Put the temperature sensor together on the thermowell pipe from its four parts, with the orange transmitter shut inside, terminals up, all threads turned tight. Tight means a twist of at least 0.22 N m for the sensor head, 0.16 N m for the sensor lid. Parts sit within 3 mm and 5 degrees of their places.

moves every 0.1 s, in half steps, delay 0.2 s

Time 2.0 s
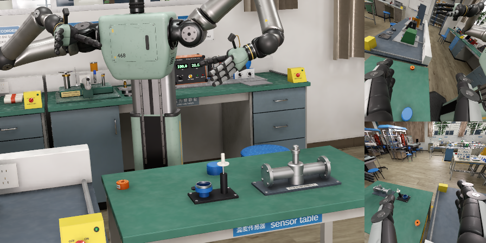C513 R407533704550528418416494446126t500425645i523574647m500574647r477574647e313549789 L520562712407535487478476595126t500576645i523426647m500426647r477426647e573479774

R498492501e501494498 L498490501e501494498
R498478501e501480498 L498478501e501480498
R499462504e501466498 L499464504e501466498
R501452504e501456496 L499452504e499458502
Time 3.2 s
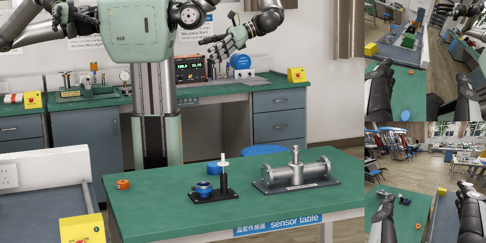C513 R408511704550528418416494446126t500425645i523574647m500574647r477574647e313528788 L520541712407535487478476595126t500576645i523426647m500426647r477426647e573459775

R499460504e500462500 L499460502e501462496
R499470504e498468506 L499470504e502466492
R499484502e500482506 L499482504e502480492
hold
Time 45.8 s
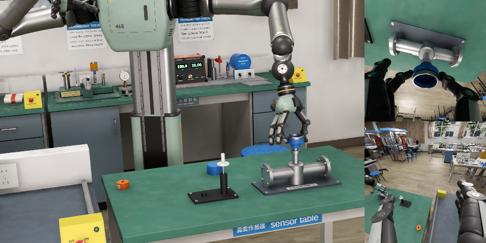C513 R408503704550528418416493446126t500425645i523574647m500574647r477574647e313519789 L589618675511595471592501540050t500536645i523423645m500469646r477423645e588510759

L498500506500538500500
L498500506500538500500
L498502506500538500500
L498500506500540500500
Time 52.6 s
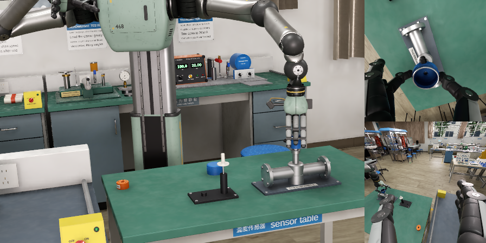C513 R408503704550528418416493446126t500425645i523574647m500574647r477574647e313519789 L590618674499600500528500596050t500536645i523414641m500468646r477411640e575516739

L499496502498612499500i500503501
L499494502500608500500e493486488
L500494500500608500500
L500494500500608500500
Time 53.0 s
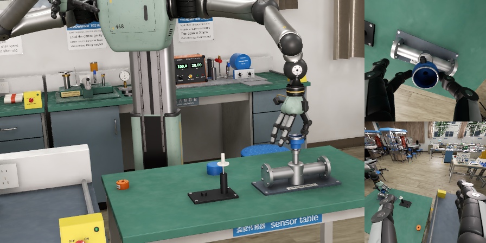C513 R408503704550528418416493446126t500425645i523574647m500574647r477574647e313519789 L590618674500600500590500543050t500535645i523420644m500467646r477413641e575514739

L499494502500610500500
L499494502498612501500
L499494502498612501500
L499494502500612500500
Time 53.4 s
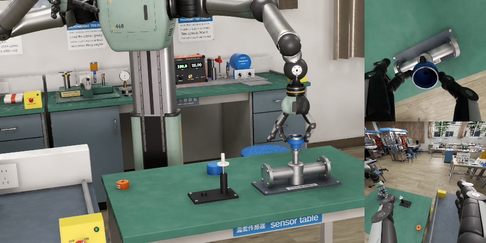C513 R408503704550528418416493446126t500425645i523574647m500574647r477574647e313519790 L590618674500600501593500464050t500535645i523422645m500467647r477413641e575512738

L499494502500612500500
L499494502498610499500
L499494502498610499500
L499494502500610500500e495506497
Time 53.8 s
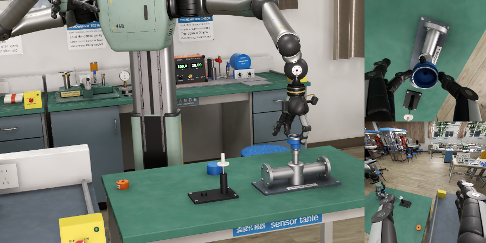C513 R408503704550528418416493446126t500425645i523574647m500574647r477574647e313519790 L590618674499600501536501407050t500534645i523422645m500467647r477413641e574510737

L499494502500610500500
L499494502500608500500
L501494502500610500500e493496494
L501494502499612502500
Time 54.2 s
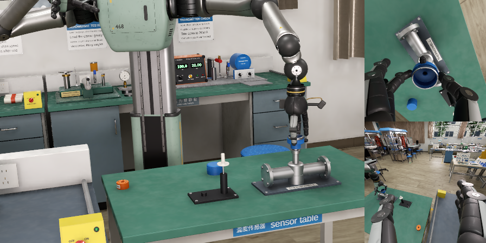C513 R408503704550528418416493446126t500425645i523574647m500574647r477574647e313519789 L590619674500600500455500411050t500535645i523422645m500467647r477413641e574509738

L501494502498608501500
L501494502498604499500
L501494502500566500500
L501494502500524500500
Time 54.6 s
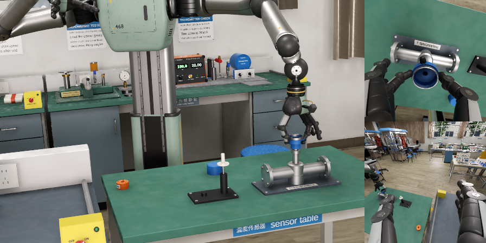C513 R408503704550528418416493446126t500425645i523574647m500574647r477574647e313519789 L590619674499600500404500472050t500535645i523422645m500467647r477413641e574508737

hold
hold
L501494502500502500500t500487498m500518496r500499499
L501494502500506500500t500496499m500506499r500499500
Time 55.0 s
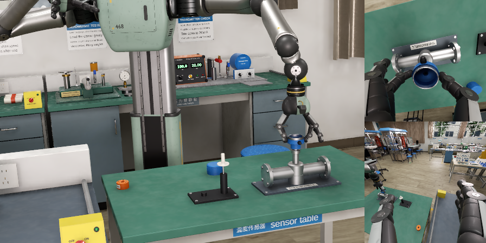C513 R408503704550528418416493446126t500425645i523574647m500574647r477574647e313519789 L590619674500600500400500502050t500536645i523422645m500468647r477413641e574507737

Lt500501500m500499500
L499492502498496499500r500499499
L499486504498476499500m500499500
L497480505500450500500t500499500m500499500r500501501
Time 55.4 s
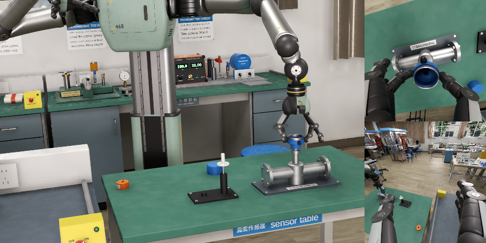C513 R408503704550528418416493446126t500425645i523574647m500574647r477574647e313519789 L590619674500600501400500505052t500538645i523422645m500467647r477414642e573507736

L497480505502420501500t500502500i500498499m500496500
L497486503500398500500t500503500r500500501
L497494503500390500500t500502500i500490495m500496500r500493495
L497498503500388500500i500484491r500493495
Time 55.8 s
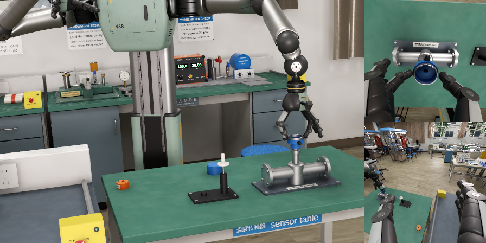C513 R408503704550528418416493446126t500425645i523574647m500574647r477574647e313519789 L590615674500600500405500469055t500538645i523422644m500466647r477413641e575507738

L497498503501390498500r500489491
L497498503501390498500i500488492r500491494
L497498503500388500500i500491493
L497496503500388500500i500493494
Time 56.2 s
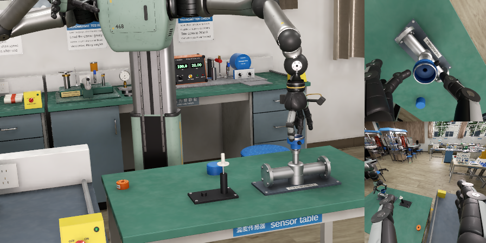C513 R408503704550529418416493446126t500425645i523574647m500574647r477574647e313519789 L590615674500600500468500405060t500540645i523407636m500462647r477408638e576510739

L497496503500388500500r500493494
L497498503500386500500i500497498e497506495
L497498503500386500500
L496496501501390498500
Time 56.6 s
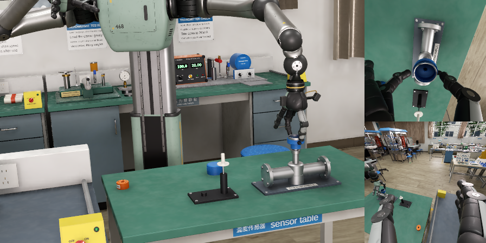C513 R408503704550528418416493446126t500425645i523574647m500574647r477574647e313519789 L590615674500600500540500408060t500540645i523399630m500462647r477402633e576512740

L497498503501388498500
L498498501500388500500
L499498502500386500500
L498498501500386500500
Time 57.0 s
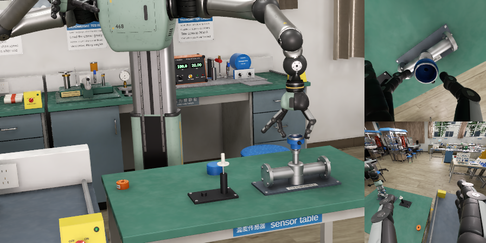C513 R408503704550528418416493446126t500425645i523574647m500574647r477574647e313519789 L589615674500600500595500469060t500540645i523397629m500462647r477398630e576514740

L497498503500390500500
L498498501500390500500e495504495
L499498504501388498500
L498496501501388498500
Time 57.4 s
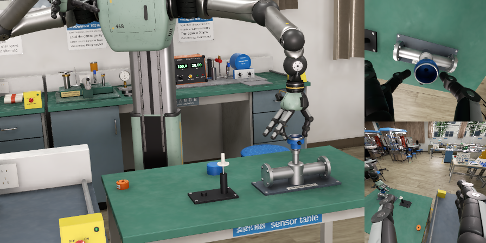C513 R408503704550528418416493446126t500425645i523574647m500574647r477574647e313519789 L589615674500600500586500551060t500540645i523397629m500462647r477398629e576516741

L499498504500388500500
L499498504500386500500
L499498504500388500500
L497498503500390500500
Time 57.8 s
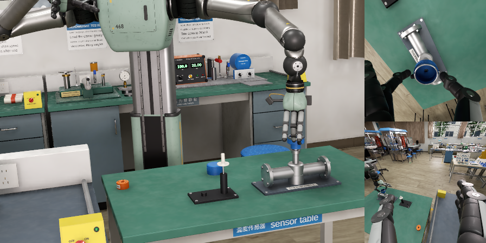C513 R408503704550528418416493446126t500425645i523574647m500574647r477574647e313519789 L590615674500600500519500598060t500540645i523397629m500462647r477398629e576517741

L499502504501390498500
L499508504501386498500
L497514503500390500500e491512494
L497518503500394500500e490512491
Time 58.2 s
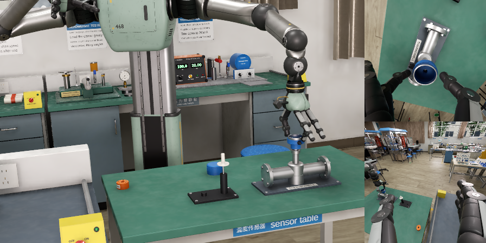C513 R408503704550528418416493446126t500425645i523574647m500574647r477574647e313519789 L590615674500600500439500579060t500540645i523397629m500462647r477398629e576520741

L497512503500432500500
hold
L499498502
hold
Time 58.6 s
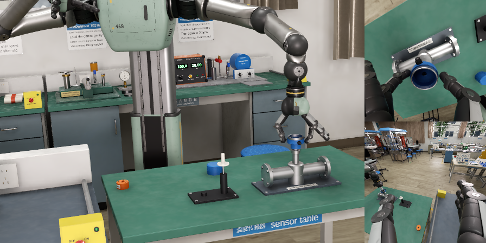C513 R408503704550529418416493446126t500425645i523574647m500574647r477574647e313519789 L590619674499600501402499520060t500540645i523397629m500462647r477398629e574522740

hold
L497496503500496500500t500498500m500502500
L499496504500492500500t500495500m500505500
hold
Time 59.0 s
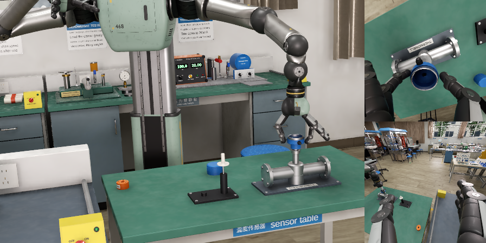C513 R408503704550528418416493446126t500425645i523574647m500574647r477574647e313519789 L590619674499600500402499520060t500540645i523397629m500462647r477398629e574523740

Lt500495500m500500499
Lt500495500m500499500
L497498503500506500500t500497499m500506499
L497498503498534499500t500492498i500503502m500516497r500504503
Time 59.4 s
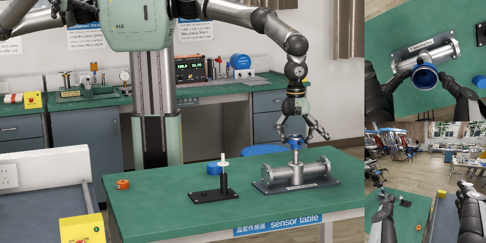C513 R408503704550528418416493446126t500425645i523574647m500574647r477574647e313519789 L590619674499600500401499517055t500536645i523397629m500463647r477398629e574523740

L499496502498566499500t500487497i500506505m500525494r500506505
L499496502500590500500t500486497i500506505m500526494r500506505
L498496501500604500500t500484497i500506505r500506505
L497496503498610499500i500506505r500506505
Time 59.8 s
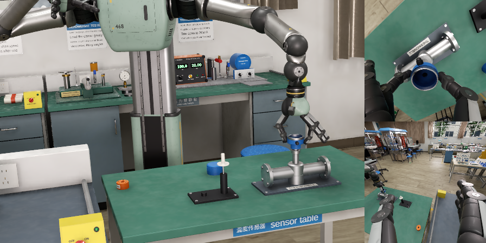C513 R408503704550528418416493446126t500425645i523574647m500574647r477574647e313519789 L590619674500600500418499557051t500535645i523402633m500466646r477403634e574522740

L498496501498610499500i500507505r500507505
L498496501500610500500i500507505r500507504
L498496501499610502500
L498496501499612502500i500504503r500505503e496486493
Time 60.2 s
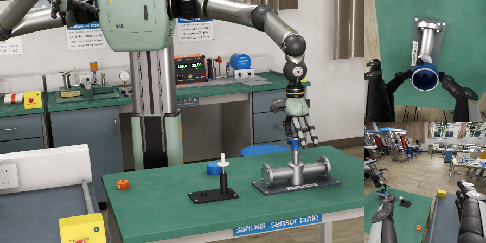C513 R408503704550528418416493446126t500425645i523574647m500574647r477574647e313519789 L590619674500600500486500599051t500535645i523410639m500467646r477411640e575520740

L498496501498610499500i500502501r500507504
L498496501498612499500
L498496499499610502500i500499499
L498496499499610502500
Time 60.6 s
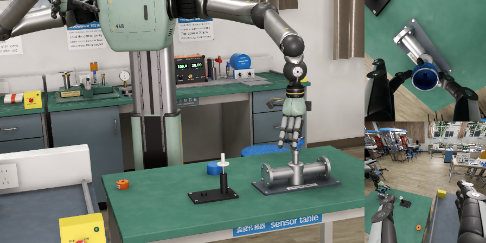C513 R408503704550528418416493446126t500425645i523574647m500574647r477574647e313519789 L590619674500600500556500583051t500535645i523414642m500467646r477417643e575518740

L496494499498610501500
L496494499498610501500
L496496499498612499500
L496494501498610499500e498486491
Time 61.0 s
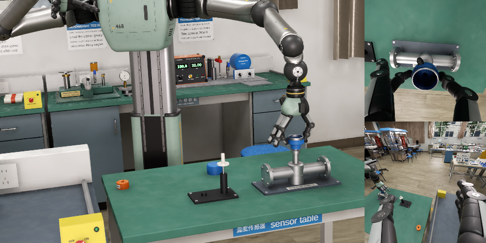C513 R408503704550528418416493446126t500425645i523574647m500574647r477574647e313519789 L590619675500600501599500515051t500535645i523416643m500467647r477419644e575517739

L496494501499612502500
L496496501499610502500t500483496r500502500
L496494501499610502500
L496494501499612502500r500502501
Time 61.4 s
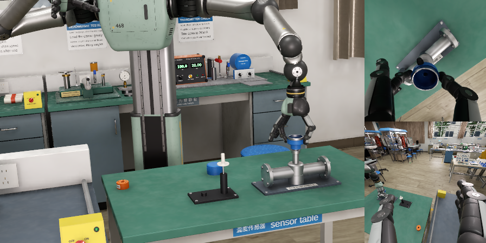C513 R408503704550528418416493446126t500425645i523574647m500574647r477574647e313519790 L590620674500600500578500437051t500535645i523416643m500467647r477419644e575514739

L496494501499610502500
L495494503500610500500
L495494503500610500500
L497494503500610500500
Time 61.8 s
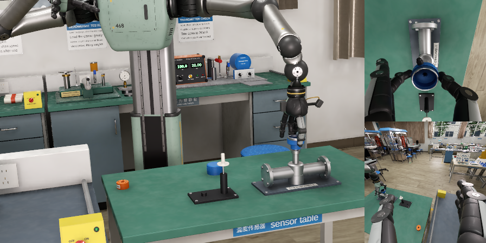C513 R408503704550529418416493446126t500425645i523574647m500574647r477574647e313519790 L590620674500600500506500400051t500535645i523416643m500466647r477421645e575512738

L497494503500610500500
L497494503500610500500
L497494503500610500500e495496495
L499494504500610500500
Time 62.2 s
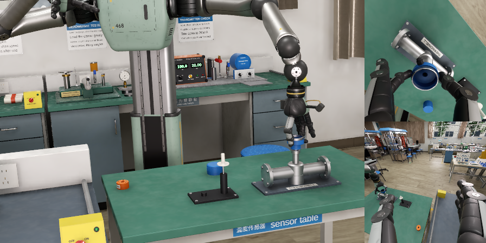C513 R408503704550528418416493446126t500425645i523574647m500574647r477574647e313519790 L590620674500600500430500429051t500535645i523416643m500466647r477422645e574510737

L499494504500602500500
L501494504500562500500
L501492504500522500500
hold
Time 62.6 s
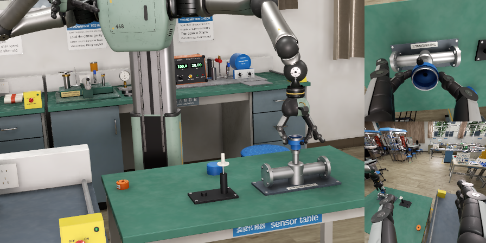C513 R408503704550529418416494446126t500425645i523574647m500574647r477574647e313519790 L589620674500600500400500497051t500535645i523416643m500466647r477422645e574508737

L501494504
Lt500488498i500496498m500518496
L501492504500502500500t500496499i500499499m500506499
L501494504500506500500t500501500i500501500m500499500
Li500501501
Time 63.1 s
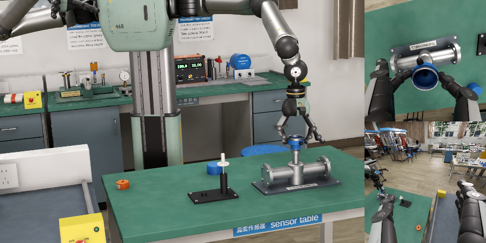C513 R408503704550528418416493446126t500425645i523574647m500574647r477574647e313519789 L589620674499600500400499502051t500535645i523414642m500466647r477422645e574508737

L499492504501496498500m500499500
L499482504500476500500t500500499m500499500
L497474503500452500500t500502500i500498499m500497500r500496498
L499478504500422500500i500497498m500497500
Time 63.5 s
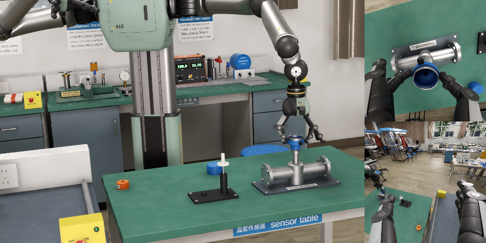C513 R408503704550528418416493446126t500425645i523574647m500574647r477574647e313519789 L590619674500600500400500503055t500538645i523415642m500465647r477422645e574508737

L497486503500400500500t500502500i500495497r500492496
L497494505500390500500i500491493r500486492
L497498503501390498500i500491494r500487491
L497498503501388498500i500488490r500489492
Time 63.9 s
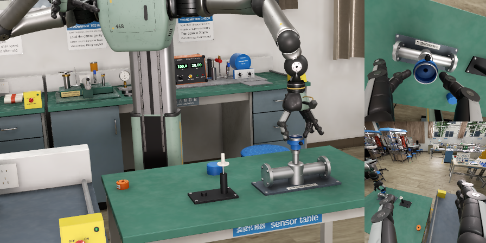C513 R408503704550528418416493446126t500425645i523574647m500574647r477574647e313519789 L590615674499600500413499450059t500539645i523413641m500462647r477418643e575508739

L495496503500386500500i500490492r500491493
L497498503500390500500r500492494
L497498503500388500500i500496496r500495496
L498498501501386498500i500498498r500498498
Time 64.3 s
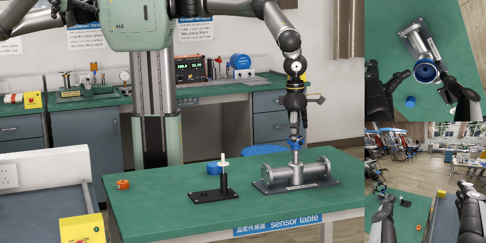C513 R408503704550528418416493446126t500425645i523574647m500574647r477574647e313519789 L589615674500600500488500401060t500540645i523401632m500462647r477401632e576511740

L497498503501388498500e496506493
L498498501500388500500
L498496501500388500500r500497497
L497498503500388500500
